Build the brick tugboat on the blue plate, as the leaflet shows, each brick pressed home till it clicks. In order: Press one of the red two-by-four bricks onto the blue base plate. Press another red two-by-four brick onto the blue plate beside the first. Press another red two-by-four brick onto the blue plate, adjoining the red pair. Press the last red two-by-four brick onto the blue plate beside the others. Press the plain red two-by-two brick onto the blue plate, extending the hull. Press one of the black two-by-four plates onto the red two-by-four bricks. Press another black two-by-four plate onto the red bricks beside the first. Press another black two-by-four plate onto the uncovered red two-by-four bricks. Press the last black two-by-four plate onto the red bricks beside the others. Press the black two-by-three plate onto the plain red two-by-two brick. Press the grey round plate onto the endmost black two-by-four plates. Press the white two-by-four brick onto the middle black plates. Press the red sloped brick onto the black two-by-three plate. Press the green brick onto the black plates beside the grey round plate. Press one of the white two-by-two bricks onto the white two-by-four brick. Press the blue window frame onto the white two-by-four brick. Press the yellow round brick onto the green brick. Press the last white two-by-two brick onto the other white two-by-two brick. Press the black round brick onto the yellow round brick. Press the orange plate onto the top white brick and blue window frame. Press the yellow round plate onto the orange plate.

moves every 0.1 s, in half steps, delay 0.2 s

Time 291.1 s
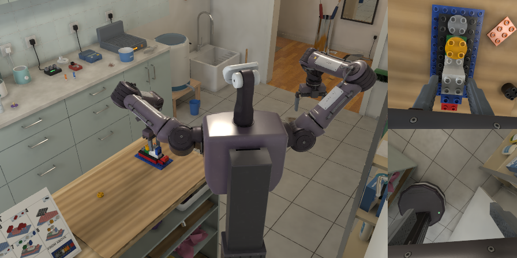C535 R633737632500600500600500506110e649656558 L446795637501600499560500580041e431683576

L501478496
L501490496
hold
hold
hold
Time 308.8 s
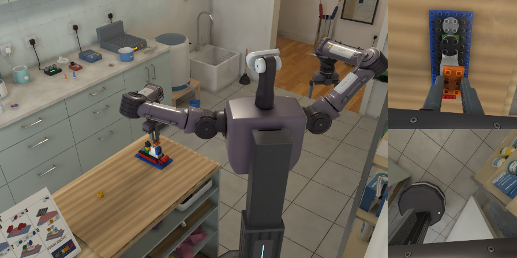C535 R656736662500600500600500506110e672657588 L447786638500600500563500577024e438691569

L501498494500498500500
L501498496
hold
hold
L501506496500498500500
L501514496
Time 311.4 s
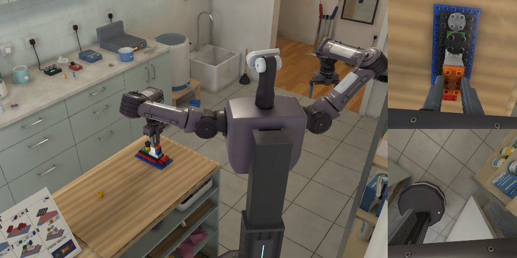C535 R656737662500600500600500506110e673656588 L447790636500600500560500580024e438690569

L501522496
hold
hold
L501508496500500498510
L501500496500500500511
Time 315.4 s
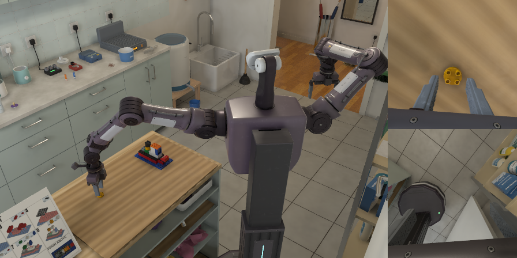C535 R656737662500600500600500506110e672656588 L386809571500600500509500600040e441686551

L502506498
L502502498
hold
hold
hold
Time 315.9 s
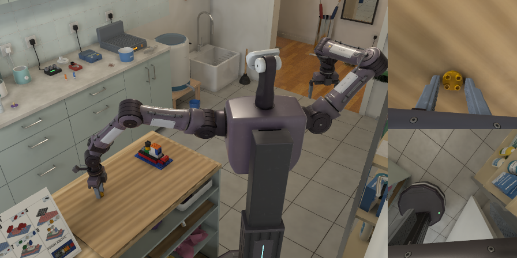C535 R656737662500600500600500506110e672656588 L387813571500600500509500600029e440689552

hold
hold
L510482509500504500500
L524464522500506500500
L544460543500510500500
L561464565500516500500
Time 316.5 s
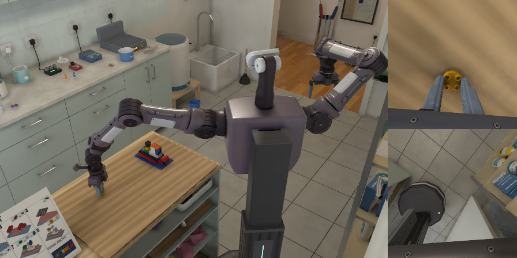C535 R656736662500600500600500506110e672656588 L388811573500600500511500599025e440688551

L572466578500518500500
L577464583500520500500
L579462586500520498500
L579462586500520498500
L579462586500520500500
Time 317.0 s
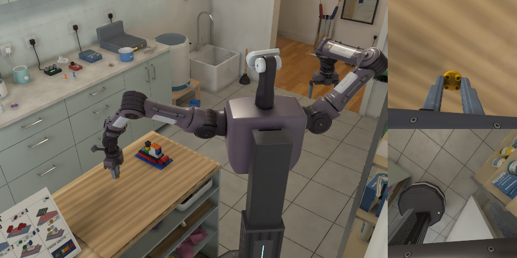C535 R656737662500600500600500506110e672656588 L406801593499600500527501596025e444680551

L579462584500520500500e493514513
L579462584500520498500
L577462583500520498500
L572466578500518500500
L567470573500518500500
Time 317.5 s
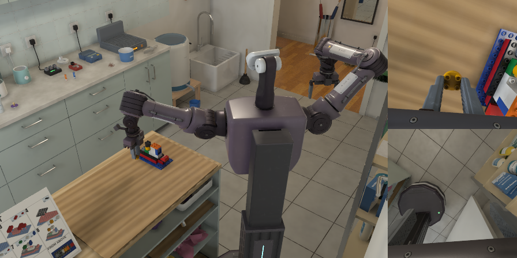C535 R656737662500600500600500506110e672657588 L427790617500600500545500589025e443681554

L558478562500516500500e485532546
L546488550502512500500e497504549
L535494537502508498500e505488542
L527496527502506498500e505490534
L517496514
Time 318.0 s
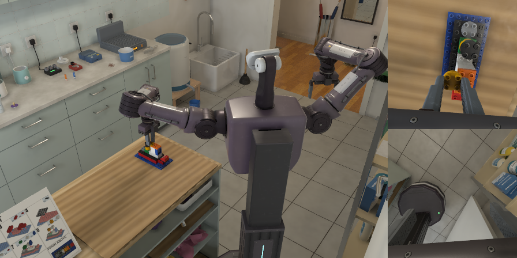C535 R656737662500600500600500506110e672656588 L443785634500600499557501582025e439688565

L507496506500502500500
L502498500
hold
hold
hold
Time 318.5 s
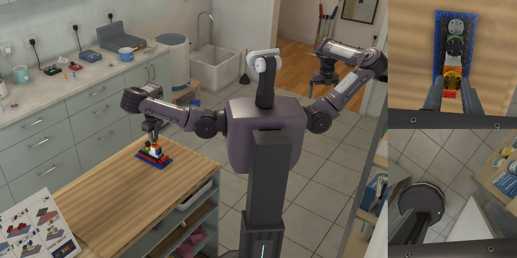C535 R656737662500600500600500506110e673656588 L446785638500600499560500580025e440686570

L501506494
L500514492500502500500
L499516494
L501512496
L503506497
L505502497
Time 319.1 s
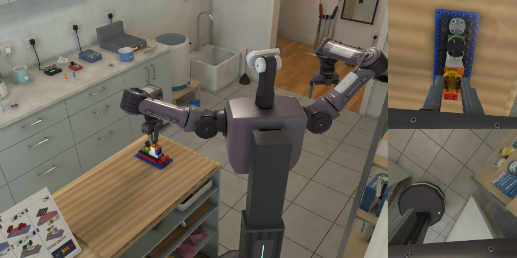C535 R656737662500600500600500506110e673656588 L445787637500600499560501580025e440687570

hold
L504500499
hold
L502500500
L500500500
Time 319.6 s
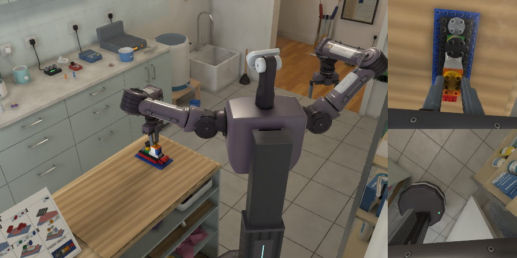C535 R656737662500600500600500506110e673656588 L446788637500600499560501580025e440687570

L498500500
L497500497
hold
L497500495
L499500494
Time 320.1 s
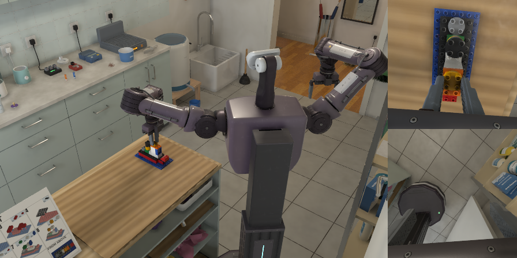C535 R656737662500600500600500506110e673656588 L446788638500600499560500580025e440687571

hold
L501502494
L503506497
L503512497
L501518496
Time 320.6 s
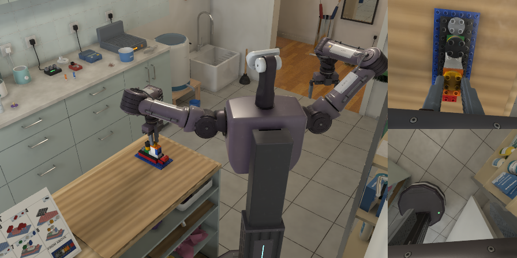C535 R656737662500600500600500506110e673656588 L446788638500600500560500580025e439687570

L501522496
L501520496
hold
hold
hold
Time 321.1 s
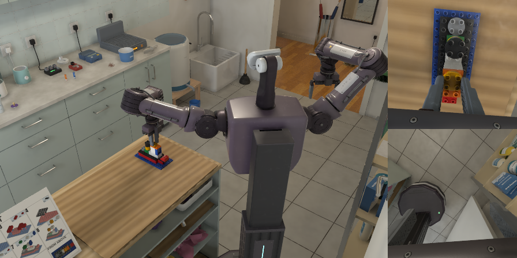C535 R657737661500600500600500506110e672656588 L446789638499600500560501580025e439688572

L501508496500500498510
L501500496500500498511
L501498496
hold
hold
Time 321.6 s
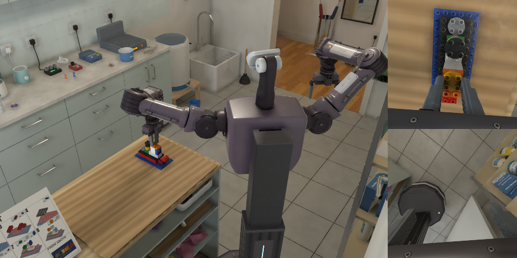C535 R656737662500600500600500506110e672656588 L446789638500600500560501580025e439688571

L503492497
L503474497
L500450498502500500540
L498422500502500500540
L494404501500500500540e526436494
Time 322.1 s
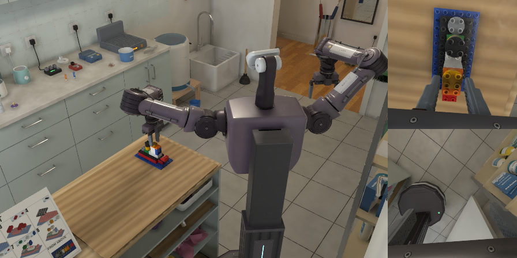C535 R656737662500600500600500506110e673656588 L446787638500600500560500580036e440687570

L479402512e535428510
L463412526e537434525
L456440533e536446539
L453466534e527466543
L463482526
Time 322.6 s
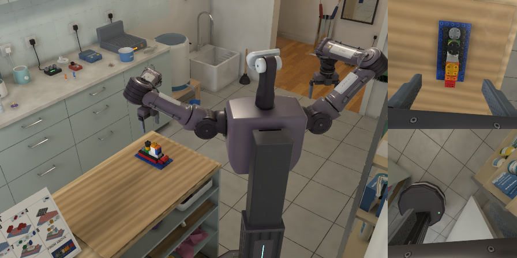C535 R656737661500600500600500506110e672656588 L441763641500600500560500580089e446672569

L476488515
hold
L498498498
hold
hold
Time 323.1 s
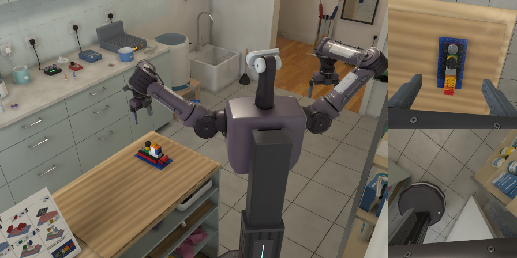C535 R656737662500600500600500506110e672656587 L432758648500600500560500580089e450667576

hold
hold
hold
hold
L501498496
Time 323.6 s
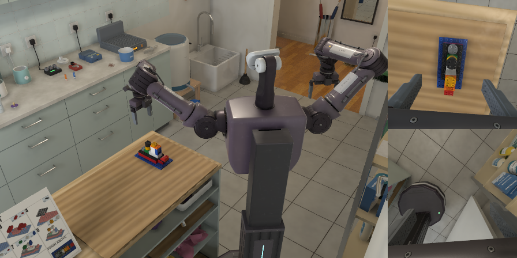C535 R656737662500600500600500506110e672656588 L432758648500600500560500580089e450667576

hold
hold
hold
hold
hold
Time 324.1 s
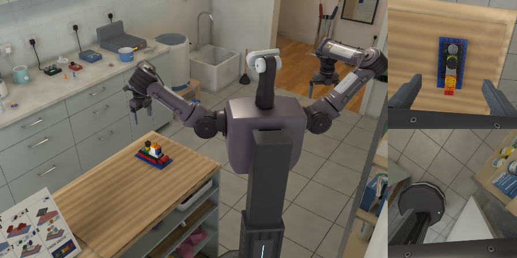C535 R656737662500600500600500506110e672656588 L432758647500600500560500580089e450667576

hold
hold
hold
hold
hold
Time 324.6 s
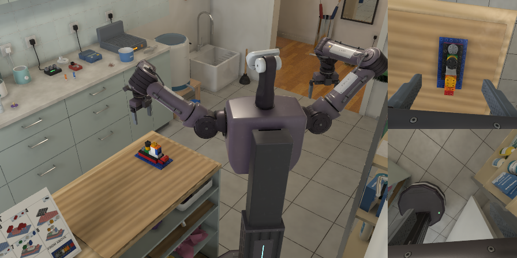C535 R656737662500600500600500506110e672656588 L432758647500600500560500580089e450668576

done
